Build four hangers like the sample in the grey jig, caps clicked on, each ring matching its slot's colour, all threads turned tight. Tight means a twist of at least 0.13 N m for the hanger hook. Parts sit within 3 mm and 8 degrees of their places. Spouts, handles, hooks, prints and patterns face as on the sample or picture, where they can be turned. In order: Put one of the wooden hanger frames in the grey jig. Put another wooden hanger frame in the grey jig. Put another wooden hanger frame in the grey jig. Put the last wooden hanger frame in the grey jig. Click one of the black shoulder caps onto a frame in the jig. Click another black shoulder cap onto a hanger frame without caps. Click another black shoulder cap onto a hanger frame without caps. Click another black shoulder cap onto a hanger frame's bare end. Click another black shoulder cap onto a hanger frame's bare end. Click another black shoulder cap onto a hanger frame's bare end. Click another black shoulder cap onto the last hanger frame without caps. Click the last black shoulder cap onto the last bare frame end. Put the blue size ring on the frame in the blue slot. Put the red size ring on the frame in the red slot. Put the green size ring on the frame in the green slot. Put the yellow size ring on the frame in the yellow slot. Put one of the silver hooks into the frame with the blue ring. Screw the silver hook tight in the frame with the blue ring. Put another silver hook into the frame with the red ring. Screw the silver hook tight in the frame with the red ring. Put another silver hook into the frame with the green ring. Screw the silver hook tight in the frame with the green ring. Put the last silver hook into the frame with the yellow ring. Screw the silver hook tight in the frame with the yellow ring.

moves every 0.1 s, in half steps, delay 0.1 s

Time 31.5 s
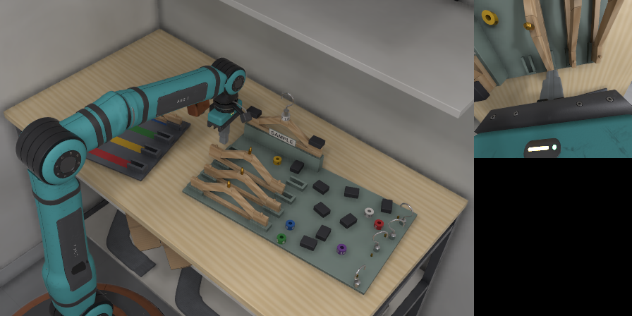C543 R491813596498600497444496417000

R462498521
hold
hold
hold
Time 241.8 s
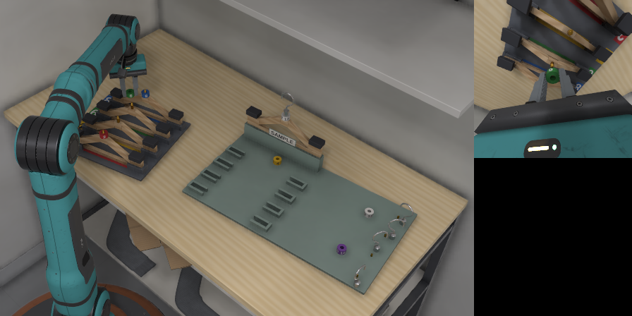C543 R421804640500600500402500478024

hold
hold
R500498497
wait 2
R502512496
R502526496
R502540496
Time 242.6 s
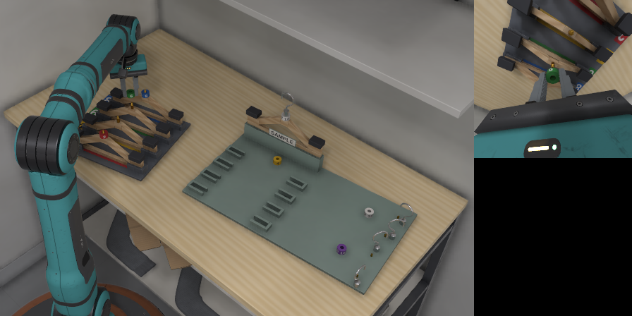C543 R421805639500600500402500478024

R500542497
R500540497
R500536497
R500532497
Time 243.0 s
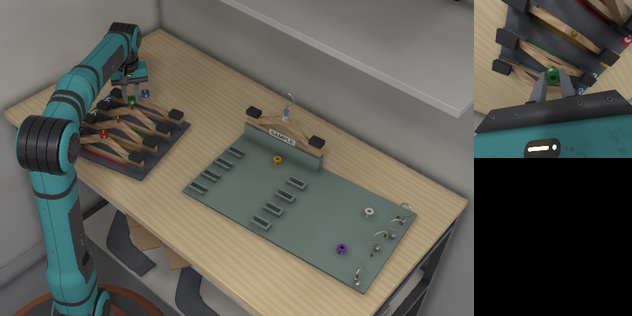C543 R421812639500600500402500478024

R500528497
R500520497
hold
hold
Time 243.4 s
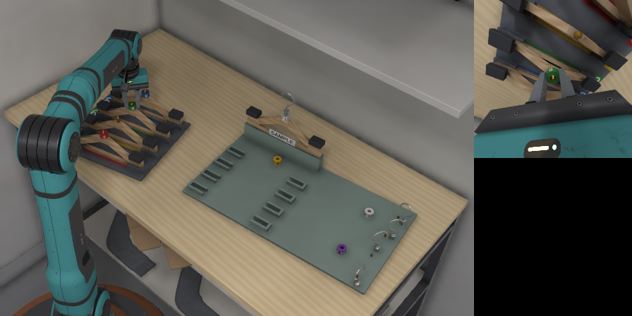C543 R421817639500600500402500478024

hold
R499500499500500500518
hold
hold
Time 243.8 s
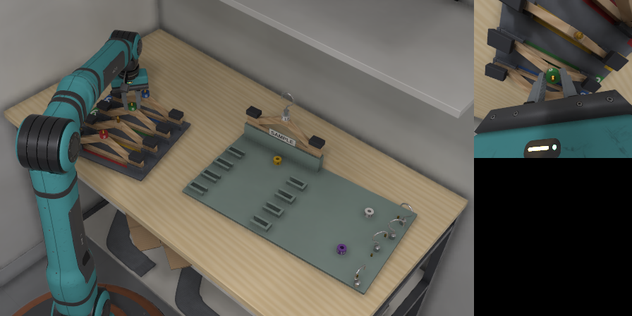C543 R421818639500600500402500478039

hold
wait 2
R501482499
R501468499
R504454496500498500500
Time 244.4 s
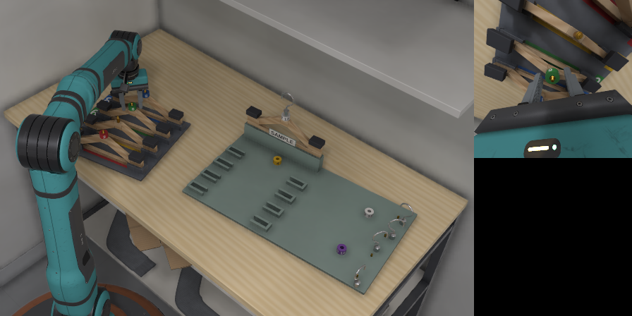C543 R421817639500600500402500478042

R512452492499494499500
R540458482496484498500
R572468472493474498500
R605478461492464497500
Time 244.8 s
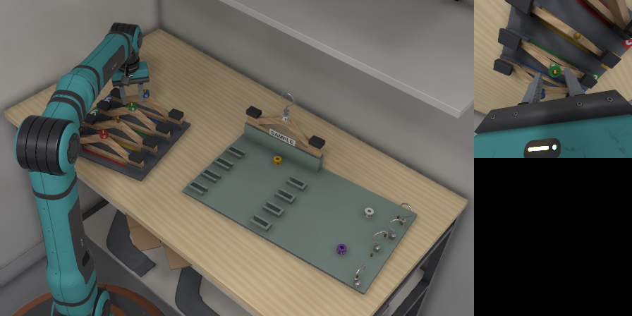C543 R423810638501600499403500475042

R625486454492458497500
R635490450490456495500
R638492447490456495500
R641496447492458494500
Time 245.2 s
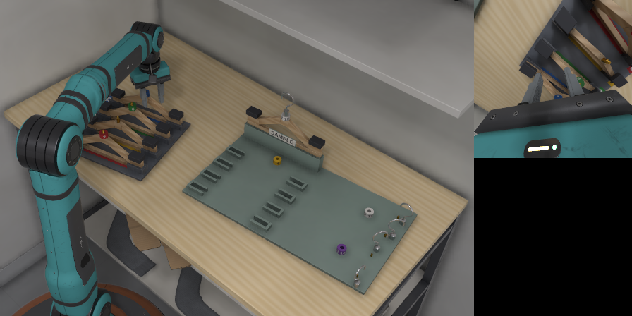C543 R441808632502600495411500454042

R641496447493458493500
R641498447492458491500
R640496449492458491500
R641498450492458491500
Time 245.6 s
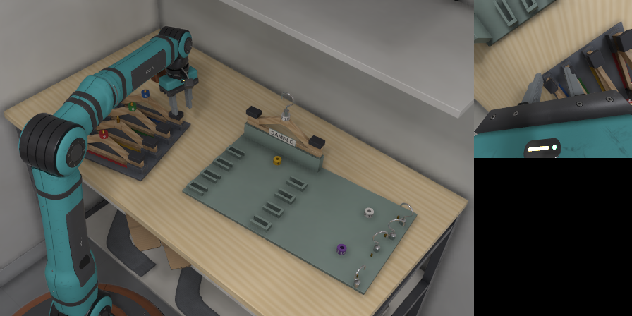C543 R464807623507599492425500434042

R643498449492458491500
R643498449493458490500
R641498450493458490500
R641498450495456488500
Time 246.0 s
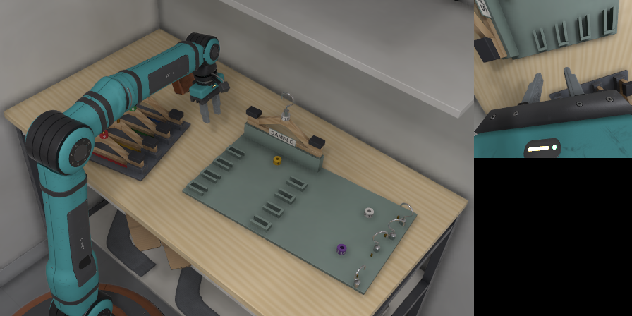C543 R487807615513599490442500418042

R641502450495456488500
R638510453496454487500
R635520455496454487500
R624536461498452489500
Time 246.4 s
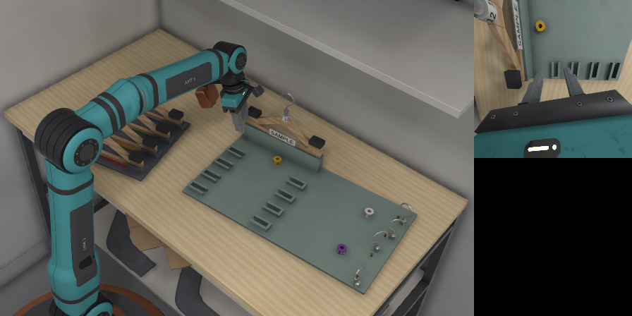C543 R510808607521598492464500407042

R608552464498452489500
R585570471499452487500
R563584480499456487500
R539578489501464489500
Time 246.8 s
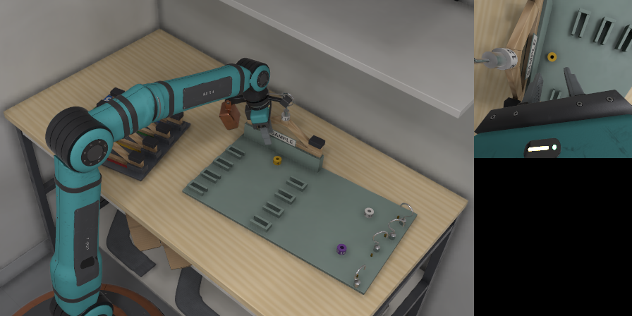C543 R529816601528596498491500400042

R519562497500474492500
R504534499
R500516500
hold
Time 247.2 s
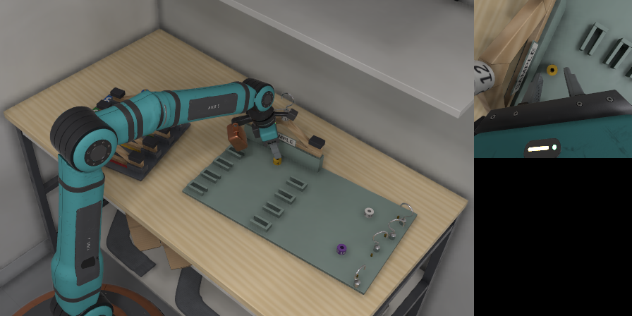C543 R534827600532595503508500400042

hold
hold
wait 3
R494496500
hold
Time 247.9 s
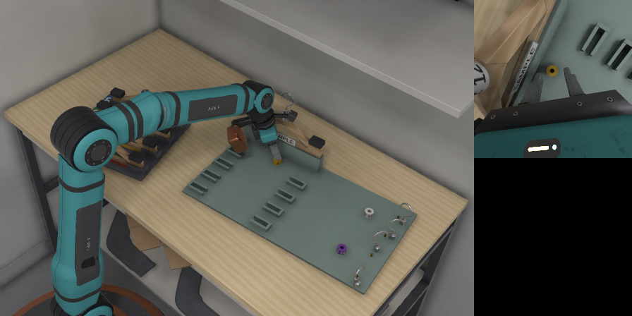C543 R535828600533594503509500400042

hold
R497496500
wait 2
R500506500
R501516499
